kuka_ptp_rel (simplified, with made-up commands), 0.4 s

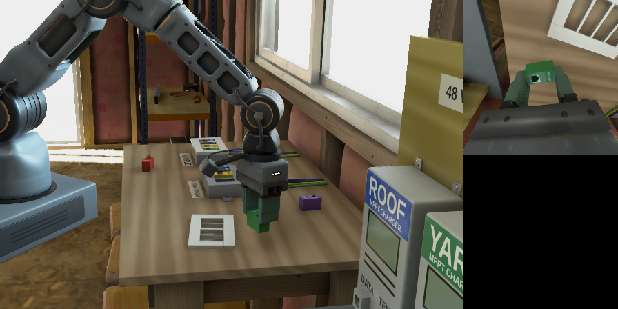R joints 71 38 94 0 47 -41, 220 -469 76, 0 -1 -100, 51 86 -1, 43. Torso joints 526. Base. Camera -656 -914 480, 83 48 -29, 50 -86 1

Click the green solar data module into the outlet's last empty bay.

PTP_REL {A1 -10.74, A2 -7.29, A3 6.91, A4 0.00, A5 0.57, A6 46.20}
GRIP(33.4)
